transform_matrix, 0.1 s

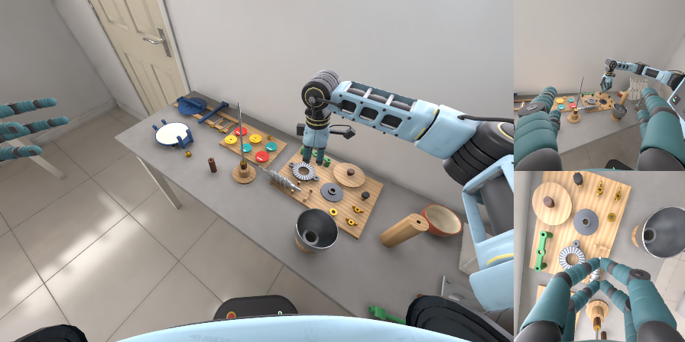R 505 -203 994, -7 -15 -99, -91 42 0, 0, tips 19 -5 131, 19 7 131, -19 7 131, -19 -6 131. L 416 351 1228, 34 -94 -7, -90 -34 26, 112, tips 19 66 131, 19 -66 131, -19 -66 131, -19 66 131. Base. Camera 131 -1 1442, 60 -4 -80, -7 -100 0
right matrix: -0.409 -0.910 -0.073 0.505 -0.897 0.416 -0.152 -0.203 0.169 0.003 -0.986 0.994; gripper: 0.000; thumb: 0.019 -0.005 0.131; index: 0.019 0.007 0.131; middle: -0.019 0.007 0.131; ring: -0.019 -0.006 0.131
left matrix: 0.270 -0.901 0.339 0.416 0.027 -0.345 -0.938 0.351 0.962 0.263 -0.069 1.228; gripper: 0.112; thumb: 0.019 0.066 0.131; index: 0.019 -0.066 0.131; middle: -0.019 -0.066 0.131; ring: -0.019 0.066 0.131
base: 0.000 0.000 0.000

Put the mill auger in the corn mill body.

right matrix: -0.410 -0.909 -0.072 0.504 -0.897 0.416 -0.151 -0.202 0.168 0.003 -0.986 0.996; thumb: 0.019 -0.001 0.130; index: 0.019 0.000 0.129; middle: -0.019 0.002 0.129; ring: -0.019 -0.002 0.129
left matrix: 0.268 -0.902 0.338 0.415 0.025 -0.344 -0.939 0.352 0.963 0.260 -0.069 1.229
base: 0.014 0.015 0.001
